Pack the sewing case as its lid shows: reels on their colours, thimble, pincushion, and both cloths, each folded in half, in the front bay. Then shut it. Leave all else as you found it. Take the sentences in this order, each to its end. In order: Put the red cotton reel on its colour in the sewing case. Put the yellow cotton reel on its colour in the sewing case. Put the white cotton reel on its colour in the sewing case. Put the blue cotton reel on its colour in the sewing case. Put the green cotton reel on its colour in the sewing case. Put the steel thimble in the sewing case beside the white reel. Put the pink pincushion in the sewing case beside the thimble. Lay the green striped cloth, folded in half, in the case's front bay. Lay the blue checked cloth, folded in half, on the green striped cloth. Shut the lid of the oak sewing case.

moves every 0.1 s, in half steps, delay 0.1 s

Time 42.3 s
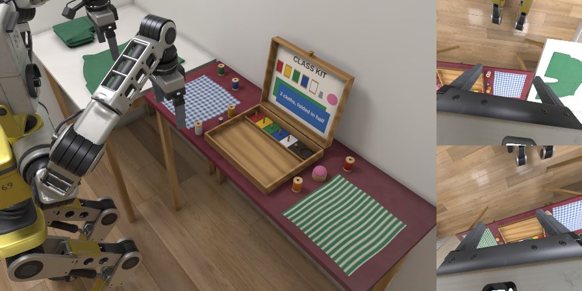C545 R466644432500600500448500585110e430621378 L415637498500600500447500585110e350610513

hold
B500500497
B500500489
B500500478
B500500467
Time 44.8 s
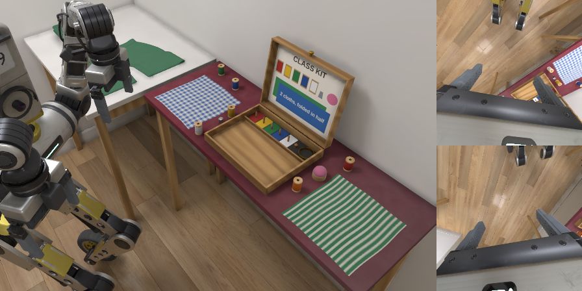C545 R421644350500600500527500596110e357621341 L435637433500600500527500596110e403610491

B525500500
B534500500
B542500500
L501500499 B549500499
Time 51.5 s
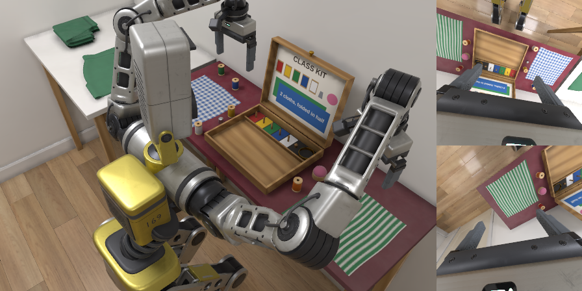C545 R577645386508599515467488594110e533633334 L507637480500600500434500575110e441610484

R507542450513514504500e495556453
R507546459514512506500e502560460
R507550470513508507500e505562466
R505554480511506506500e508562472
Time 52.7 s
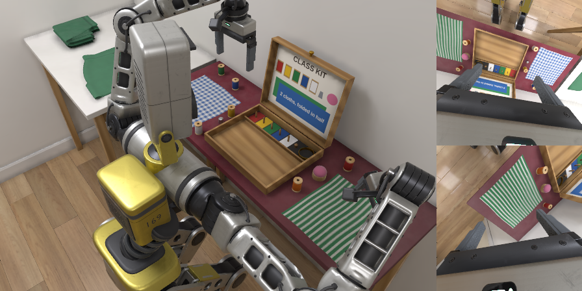C545 R581676379499593537482463591110e541670320 L507637480500600500434500575110e441610484

R500530545499494501500e531524520
R499524547499494499500e531516522
R496518550497494497500
R495514548496494496500
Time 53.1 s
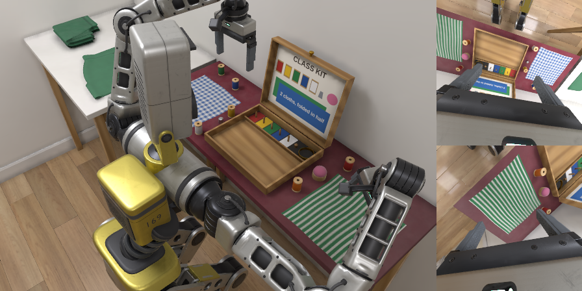C545 R581683389496593537478463591110e547676324 L507637480500600500434500575110e441610484

R493512550494492494500e530502529
R493508547493492493500e527492527 Le499498501
R492504542491494492500e523486525
R490498544490494487500e521480530
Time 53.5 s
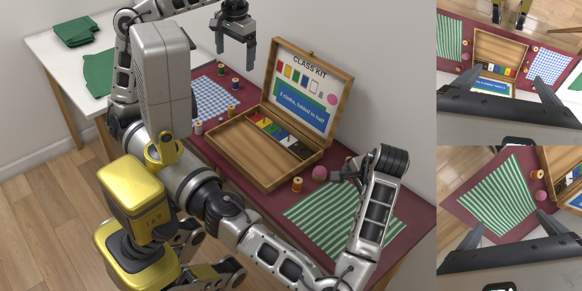C545 R580686399497594533473468591110e553677330 L507637480500600500434500575110e441610484

R492498540490494487500e517476525
R493498530491496489500e513476521
R492496526491498489500e511476520
R495494523490498487500e510474518
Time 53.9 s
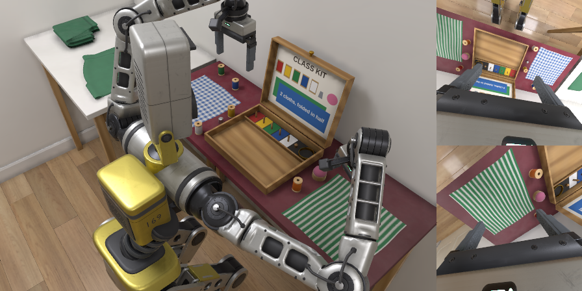C545 R578685407505597526467477592110e557672335 L507637480500600500434500575110e441610484

R496494518491498486500e506474514
R496494516493500487500e504476513
R497494511491500489500e503476511
R497494509491500489500e502478510
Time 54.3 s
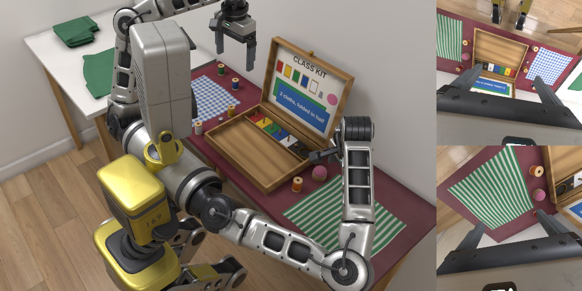C545 R577684411514597519464487592110e559667339 L507637480500600500434500575110e441610484

R499494507494502489500e499478507
R499494504494502492500
R500494503494502492500e497482503
R501496501496502493500
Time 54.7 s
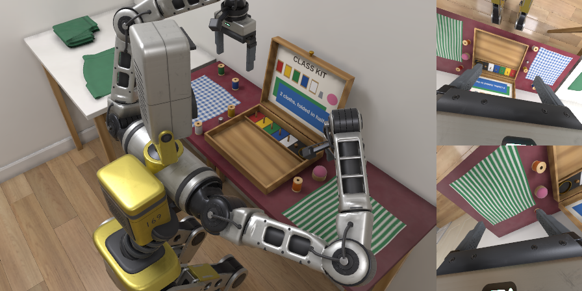C545 R577683413522597514464495593110e559662341 L507637480500600500434500575110e441610484

R500494500497500494500
R500496500497500494500e496486501
hold
hold
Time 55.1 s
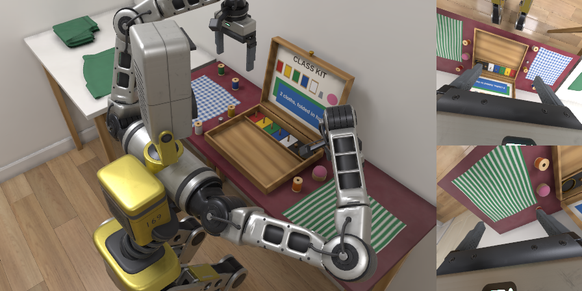C545 R577682413527596511465499594110e559659341 L507637480500600500434500575110e441610484

hold
hold
R510510518499498501460 L494514514501498499460e487504518
R520524539499494501460 L486530531503496497460e475510543
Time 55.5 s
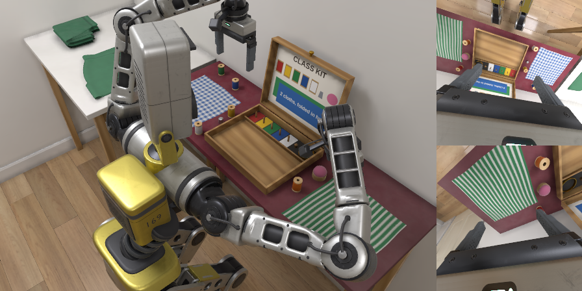C545 R577682413527596511465500594105e558658341 L507638480500600500434500575110e441610484

R532538562499488501460 L475550554503494497460e462520570
R537546576497484503478 L469562568504492496500e453530585
R543552584497484503500 L467570577506492494500e450540588
R545554586499484504500 L465572578506492494500e450544577
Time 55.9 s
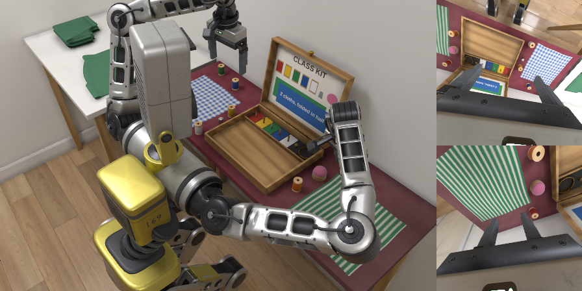C545 R583689425525596511458501591048e562655350 L503647490503600503430500572110e433614498

R545554586499484504500 L464572577506490494460e448544564
R545552586500482503500 L464572577507490496500e451550564
R543550584499482501500 L465572578507490496500
R540548579499484501500 L465572578506492494500
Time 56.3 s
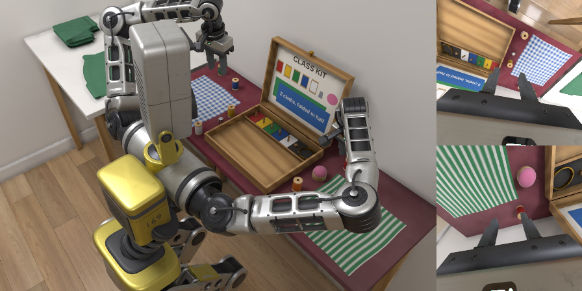C545 R594702446520597512445501584048e567654367 L494665509507599508425500566040e422624514

R530536561500488503500 L465572578506492494500e452564546
R519522538 L465572578507490496500e455566543
R510510518501498499500 L467568574507490496500e456556530
R503502506501498499500 L471560564504492496500
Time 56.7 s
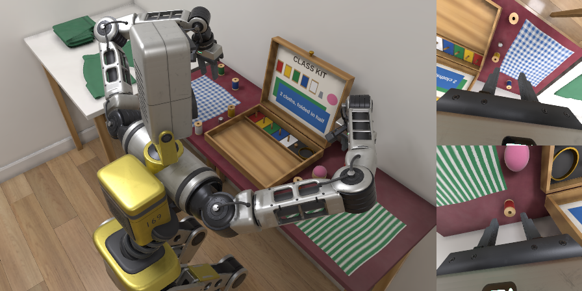C545 R600709457517598513440500580048e570656380 L486681526510599513421500561040e411637524

L478544545503494497500
L486526528504496499500e485536516
L493512513
hold
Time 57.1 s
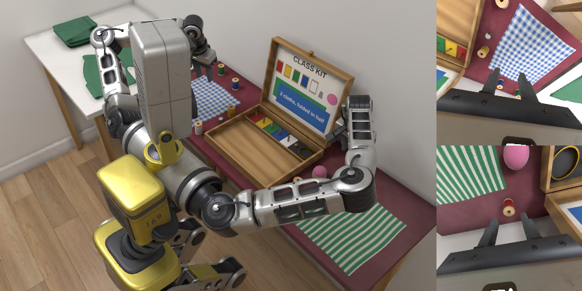C545 R600709457517598513439500579048e570656381 L482689535512598516418500558040e405647528

hold
hold
hold
R499520501
R499542501
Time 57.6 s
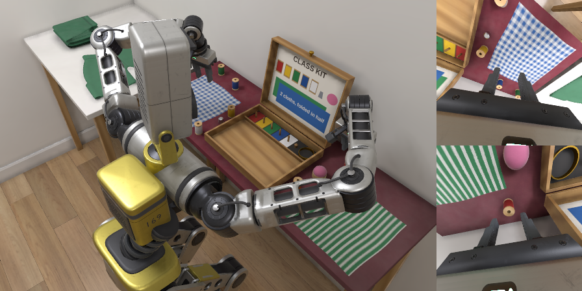C545 R600710457518598513439500579048e570656381 L482690535511598516418500558040e405648528

R499548501 L501500501
R499540501
R500524500
hold
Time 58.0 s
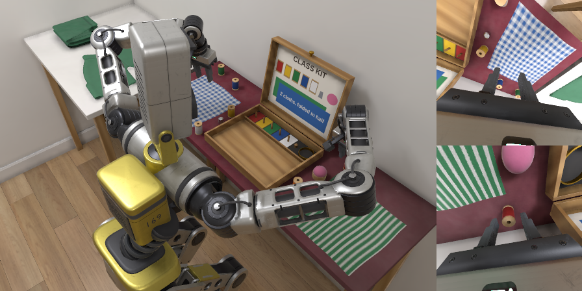C545 R599719458517598513439500579048e571660381 L482690535511598516418500558040e405647528

hold
R500500500500500500475
hold
hold
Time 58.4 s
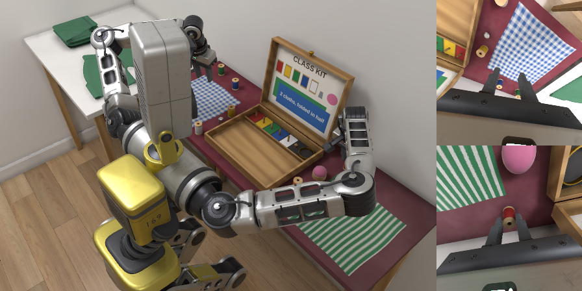C545 R599719458518598513439500579027e571660381 L482690535511598516418500558040e405647528

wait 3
R497470500
R489442497
R456436490e489466483
R425450488e487466476
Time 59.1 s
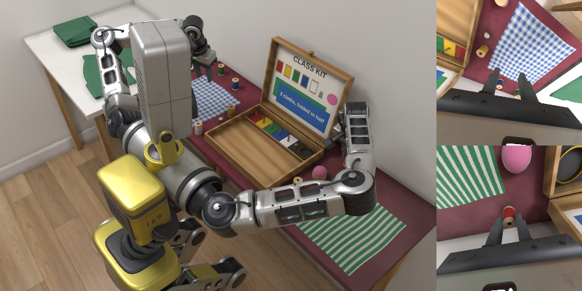C545 R599715458518598513439500579027e570658380 L482690535511598516418500558040e405647528

R410470509e490472499
R407486538
R414496564
R423500578
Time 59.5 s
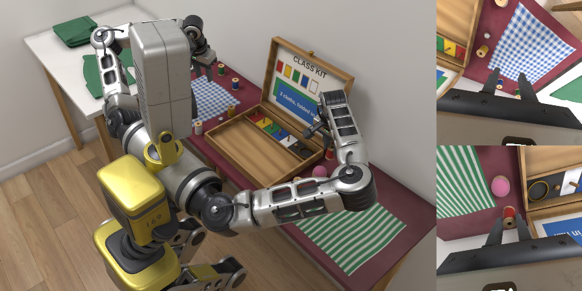C545 R581706460518597513439500579027e568652381 L482689535511598516418500558040e405647528

R430502585
R431500587e474486592
R433500588e465486592
R434500590
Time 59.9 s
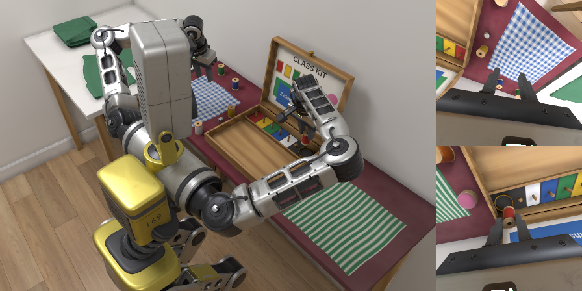C545 R565706478517598513439501579027e564649399 L482690535511598516418500558040e405648528

R433502588
R433500588
R434500587
R434500587
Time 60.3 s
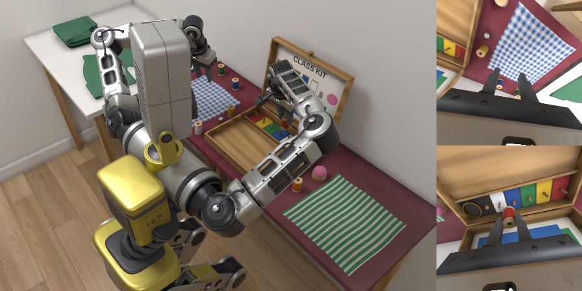C545 R550706497517598513439501579027e555649419 L482690535511598516418500558040e405648528

R433502588
R436502585
R448512570
R465520550
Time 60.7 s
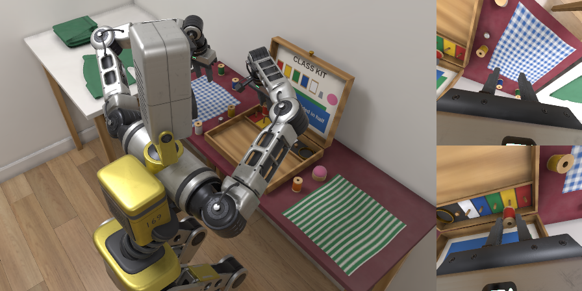C545 R535706516517598512439501580027e539653438 L482690535511598516418500558040e405648528

R483516526
hold
R501500501500500500500
hold
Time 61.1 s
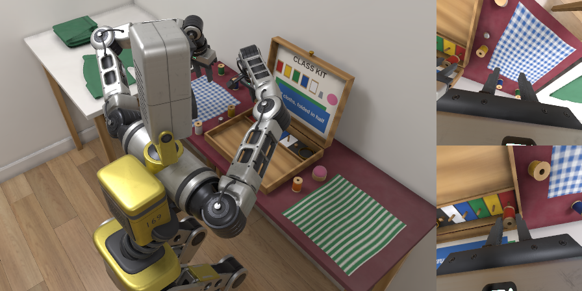C545 R530709523518598513439500579027e531657444 L482690535511598516418500558040e405648528

hold
hold
R497510500
R494522500
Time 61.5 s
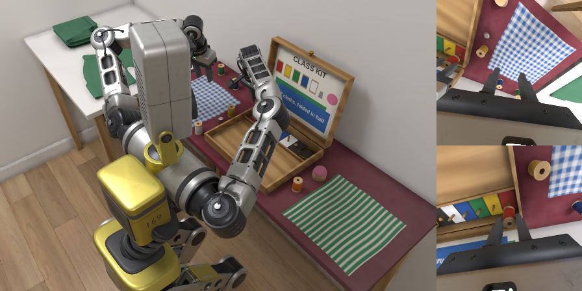C545 R531709523518598513439500579027e531657444 L482690535511598516418500558040e405648528

R496528499
R499532499 L500500500
R499542499
R501530499
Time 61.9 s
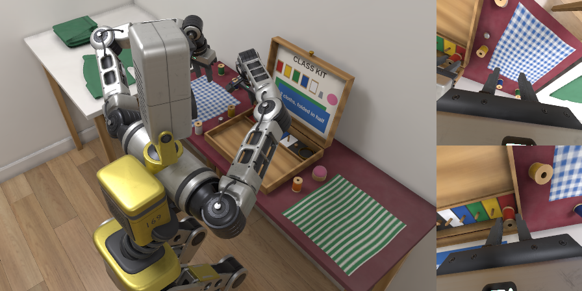C545 R530714523517598513439500579027e532659444 L482690535512598516418500558040e405648528

R500514500
hold
hold
R501500499500500500510
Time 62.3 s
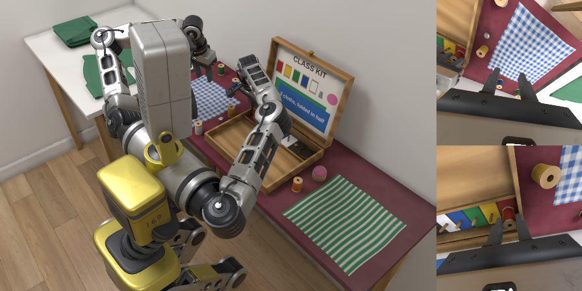C545 R530718523517598513439500579027e533661445 L482690535511598516418500558040e405648528

R501500499500500500505
hold
hold
R499496501
